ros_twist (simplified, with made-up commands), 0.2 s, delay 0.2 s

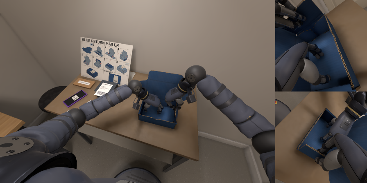R 487 -75 115, 0 -40 -92, -2 91 -40, 0, tips 16 35 123, 24 47 125, 6 48 123, -10 43 56, -22 41 51. L 494 40 19, 1 -3 -100, -18 98 -3, 57, tips 16 -8 124, 24 -81 125, 7 -80 125, -10 -41 64, -22 -39 58. Base. Head 17 49. Camera 122 22 614, 63 20 -75, 30 -96 0

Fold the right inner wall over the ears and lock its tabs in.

right_twist: {linear: {x: -0.001, y: 0.021, z: -0.004}, angular: {x: 0.30, y: 0.00, z: 0.00}}
right_gripper: {position: 0.002}
right_thumb: {thumb_x: 0.001, thumb_y: -0.033, thumb_z: 0.005}
right_index: {index_x: 0.005, index_y: 0.034, index_z: 0.008}
right_middle: {middle_x: -0.006, middle_y: 0.024, middle_z: 0.004}
right_ring: {ring_x: 0.000, ring_y: 0.000, ring_z: 0.000}
right_little: {little_x: 0.000, little_y: 0.000, little_z: 0.000}
left_twist: {linear: {x: 0.000, y: 0.000, z: 0.000}, angular: {x: 0.00, y: 0.00, z: 0.00}}
left_gripper: {position: 0.055}
left_thumb: {thumb_x: 0.000, thumb_y: 0.000, thumb_z: 0.000}
left_index: {index_x: 0.000, index_y: 0.000, index_z: 0.000}
left_middle: {middle_x: 0.003, middle_y: -0.006, middle_z: -0.001}
left_ring: {ring_x: 0.000, ring_y: 0.000, ring_z: 0.000}
left_little: {little_x: 0.000, little_y: 0.000, little_z: 0.000}
cmd_vel: {linear: {x: 0.000, y: 0.000}, angular: {z: 0.00}}
head: {pan: 0.00, tilt: 0.00}
